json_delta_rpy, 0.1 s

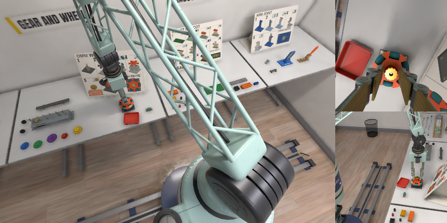R 680 272 94, 0 0 -100, 100 10 0, 39. Camera 43 189 919, 47 -16 -87, -32 -95 0

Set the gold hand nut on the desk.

{"arm": {"rotation": {"roll": 0.0, "pitch": 0.0, "yaw": -7.6}}}
